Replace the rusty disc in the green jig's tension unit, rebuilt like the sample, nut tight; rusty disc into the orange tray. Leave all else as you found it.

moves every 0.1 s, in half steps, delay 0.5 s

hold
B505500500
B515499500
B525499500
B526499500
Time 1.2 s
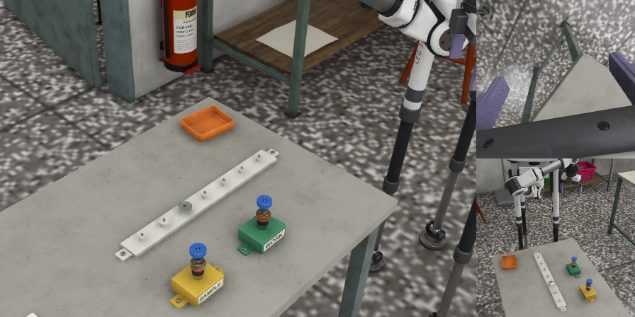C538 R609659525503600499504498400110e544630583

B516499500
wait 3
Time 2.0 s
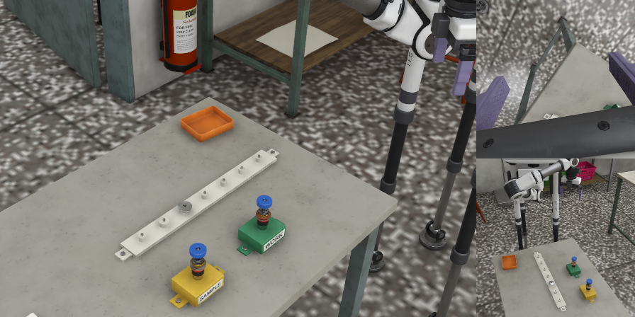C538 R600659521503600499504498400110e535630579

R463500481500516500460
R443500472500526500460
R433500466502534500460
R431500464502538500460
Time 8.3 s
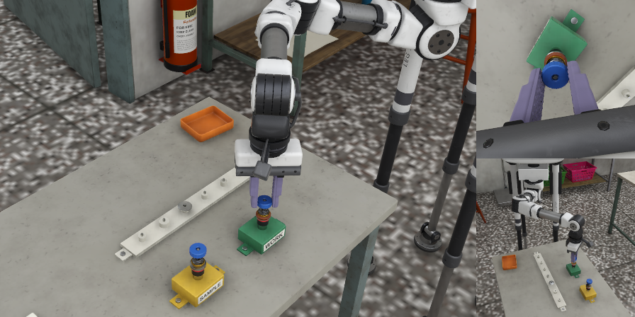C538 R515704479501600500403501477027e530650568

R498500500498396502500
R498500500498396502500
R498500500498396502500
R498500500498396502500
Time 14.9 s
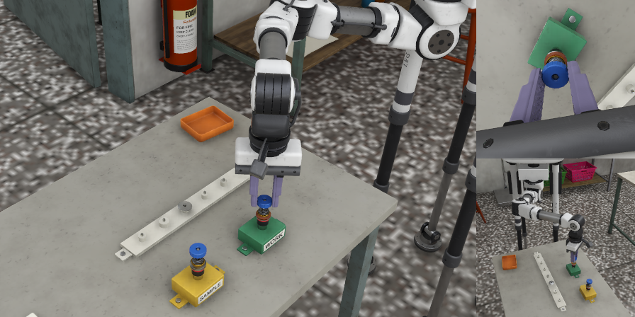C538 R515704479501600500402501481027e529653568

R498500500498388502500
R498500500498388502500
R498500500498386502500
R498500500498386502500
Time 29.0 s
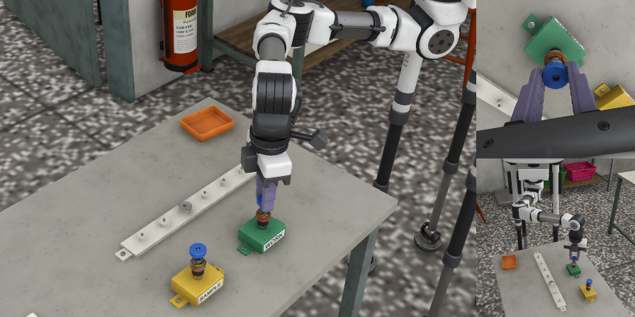C538 R515703479500600500535500406026e529657567

R500500502500532500500
R500500502500584500500
R500500500500610500500
R500502500500614498500
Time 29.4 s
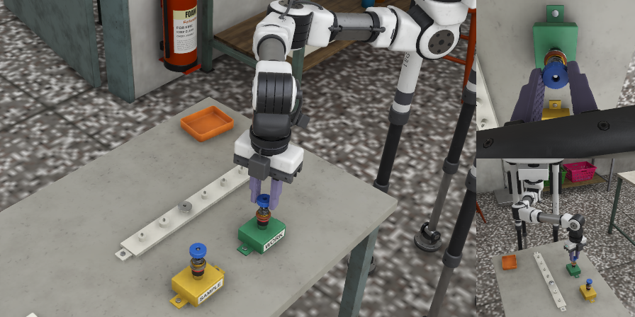C538 R515703479500600500592500461026e528658567

R500500498500614498500
R500498500500614498500
R500500500500614498500e500500500
R500502500500614498500
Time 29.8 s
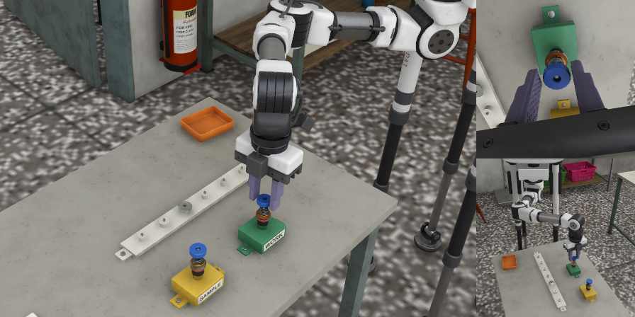C538 R515703480500600500565500424034e528657568

R500502500500614498500
R500498500500614498500
R500498500500614498500
R500500500500612500500
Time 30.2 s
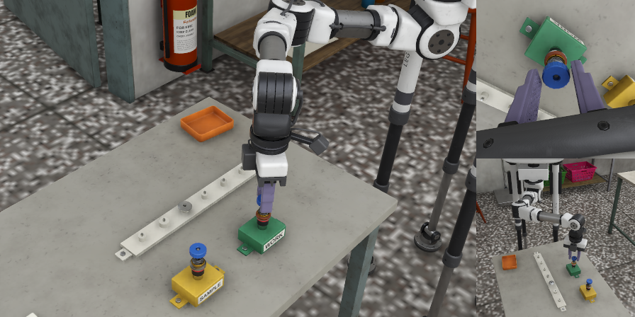C538 R515703479500600500488500401034e529656568

R500500500500612500500
R502500500498614498500
R500500500498614498500
R500500500500614498500
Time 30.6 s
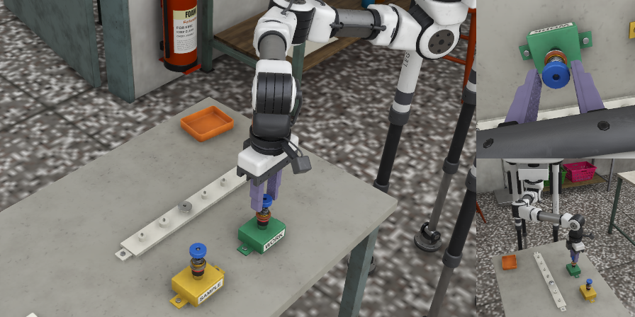C538 R515703479501600500419501441034e529655568

R500500500500614498500
R500500500500614498500
R500500500500614498500
R500500500500612498500
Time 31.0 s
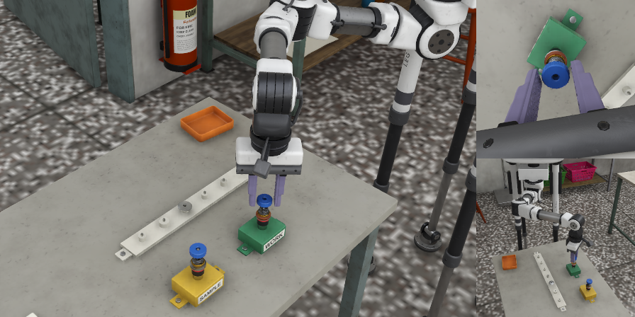C538 R515703479500600500402500518034e529652568

R500500500500612498500
R500500500500614498500
R500500500500614498500
R500500500502614498500
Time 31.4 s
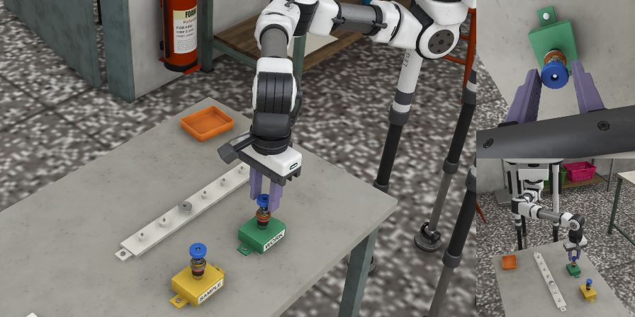C538 R515703479500600500438500579034e530650568

R502500500500614498500e503490497
R500500498500614500500
R500500500500612498500
R500498500500606498466
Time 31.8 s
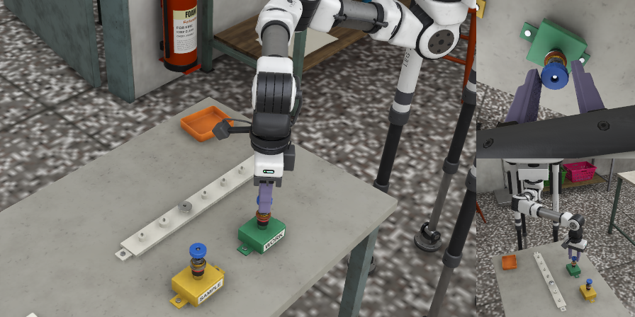C538 R515703479500600500525500597034e531646569

R500500500500574498500
R500500500500538500500
hold
hold
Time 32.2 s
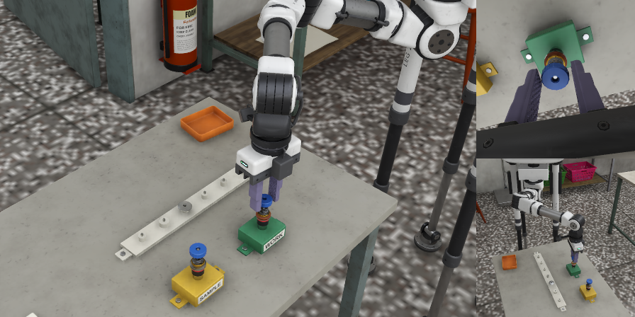C538 R515703479500600500588500548034e532643568

hold
R500500500500500500500
hold
hold
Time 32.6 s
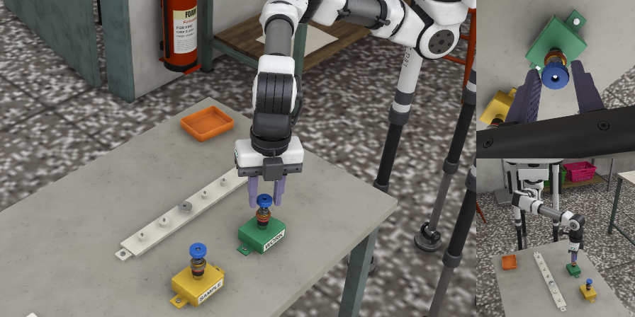C538 R515703479500600500599500514030e533642568

R500500500500456500500
R500500500500414500500
R500500500500394502500
R500500500500392502500
R500500500500392502500
R500500500500392502500
R500500500501392504500
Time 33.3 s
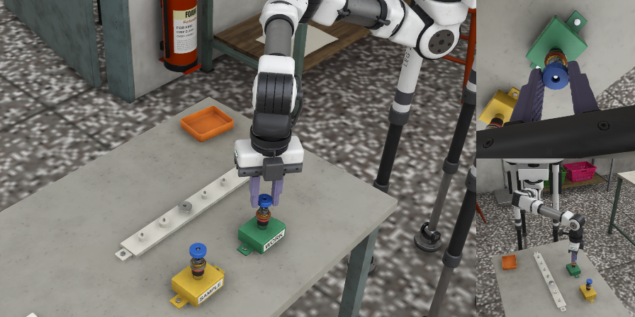C538 R515703479500600500594500534027e532643568

R500500500499392504500
R500500500498392502500
R500500500500390502500
R500500500500390502500
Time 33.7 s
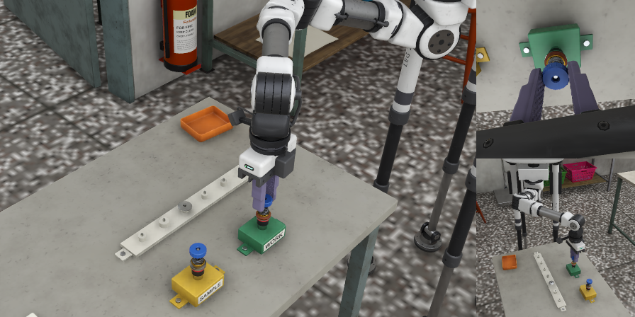C538 R515703479501600500544499590027e531647568

R500500500500392502500
R500500500500392502500
R500500500500392502500
R500500500500392502500
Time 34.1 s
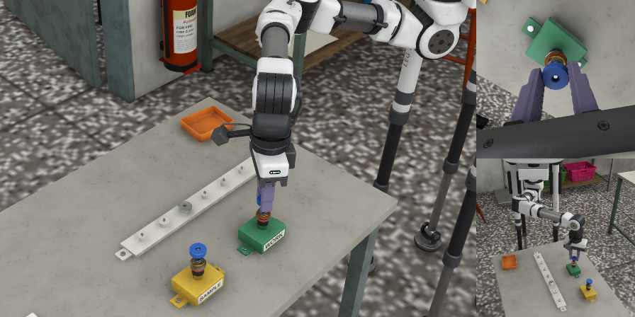C538 R515703479500600500468500595027e530649568

R500500500498392502500
R500500500499392504500
R500500500499392504500
R500498500501392504500
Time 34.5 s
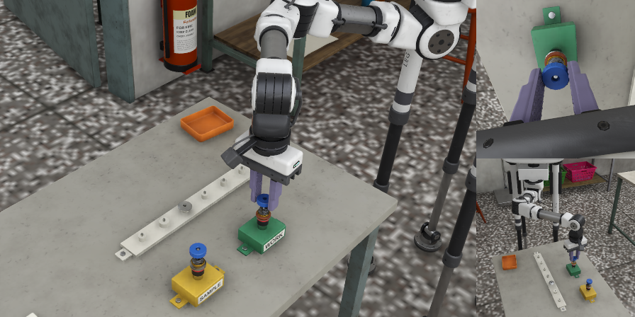C538 R515703479501600500410501544027e530652568

R500498500501392504500
R500498500498392502500
R500496500498390502500
R500496500498390502500
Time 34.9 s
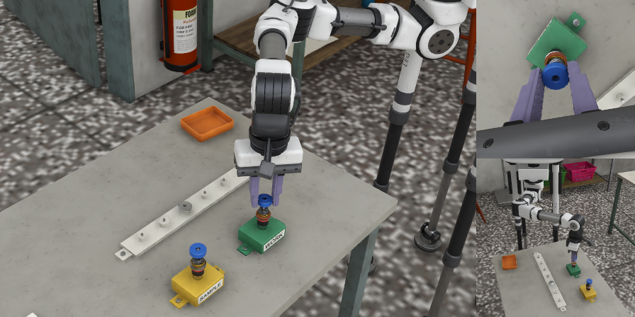C538 R515703479501600500403501478027e529653568

R500494500498392502500
R500494500498392502500
R500494500498392502500
R498500502500392502500
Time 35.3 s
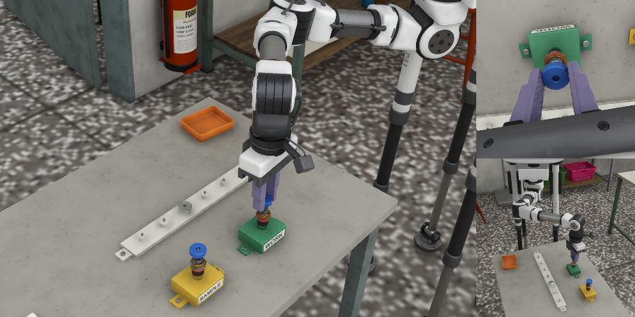C538 R515703479501600501455501411027e529656567

R500502500500400502500
R500500500500436500500
R500500500500474500500
hold
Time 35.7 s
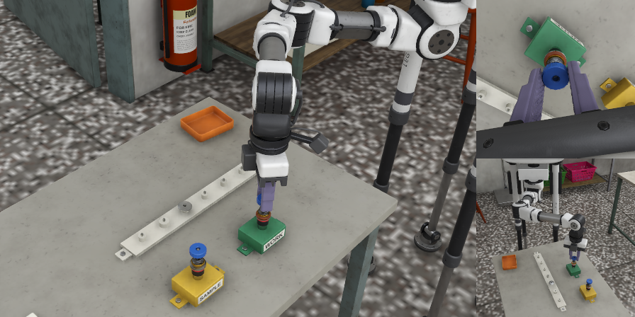C538 R515702479500600500532500405027e529657567

hold
R500482500
R495466505
R468468532500496500500
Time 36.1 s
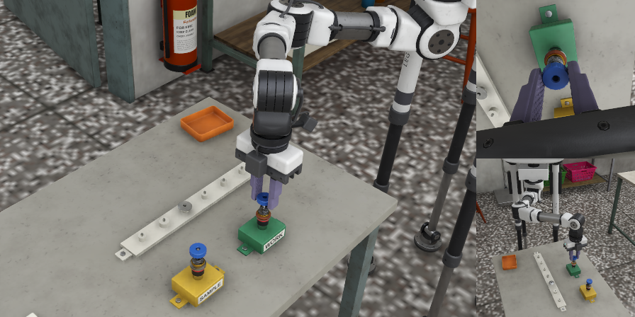C538 R515702479500600500577500436027e529657567

R437484559500492500500
R422504573500488500500
R421522571500488500500
R427538567502488500500
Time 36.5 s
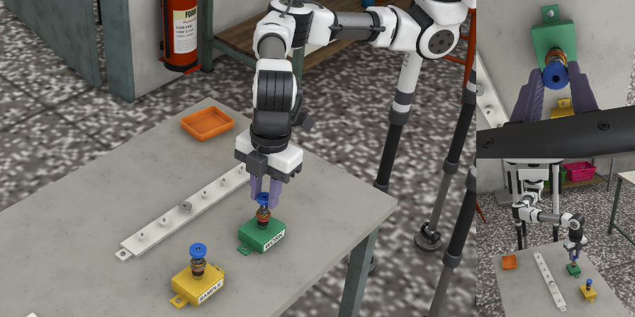C538 R515700479500600500579500438027e529656567

R432550562502488502500
R444564551500488502500
R457570538500488500500
R476562522
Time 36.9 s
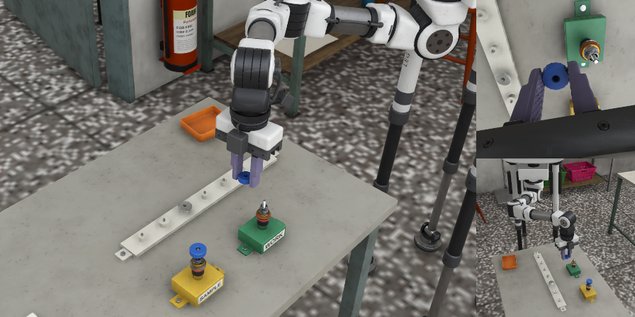C538 R505698489500600500582500442027e527655575

R490544508
R500524500
hold
hold
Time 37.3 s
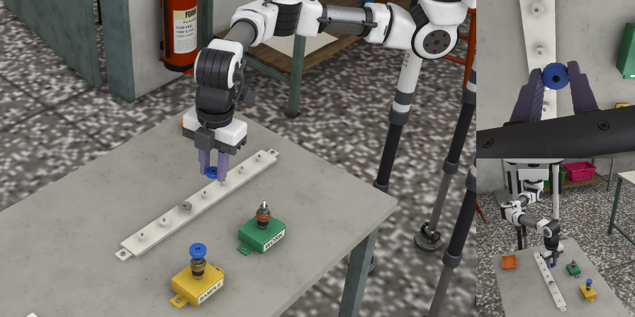C538 R490710503500600500587500451027e524663586

hold
R502502500
R502506500
R502512500
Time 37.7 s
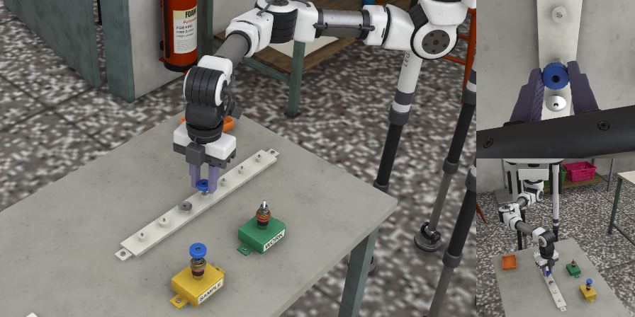C538 R488718505501600500588500453027e523666587

R500512498
R500512498
R500510500
hold
hold
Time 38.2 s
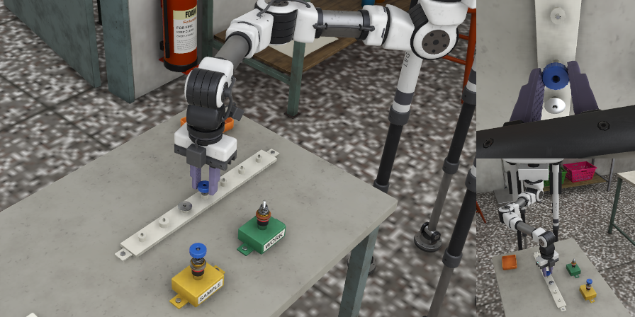C538 R488719505501600500588500453027e523666588

R500504500500500500511
hold
hold
hold
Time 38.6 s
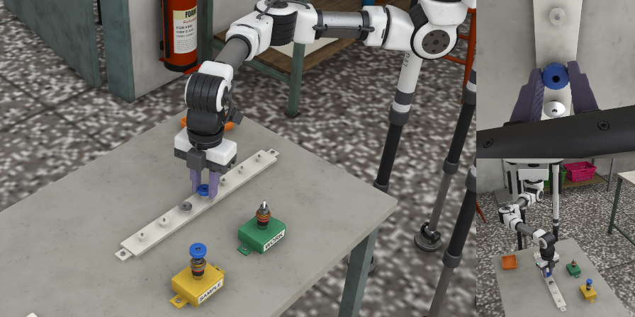C538 R488720505500600500588500453027e523667588

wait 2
R500494502
R500486502
R500478500
R500474500
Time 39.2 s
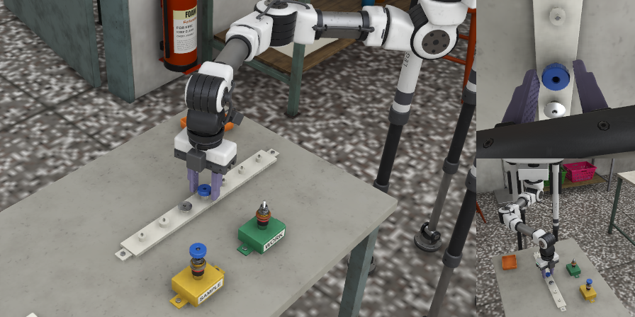C538 R488721505500600500588500453038e523667588

R502474498500506498500
R503478497497516495500
R505480497496524491500
R503484497495524489500
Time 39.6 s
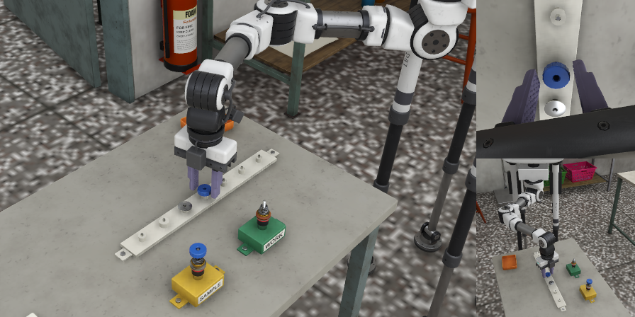C538 R488719505500600500588500453038e523667588

R505484495498522490500
R507486494498522490500
R507486494496522491500
R507486496496522491500
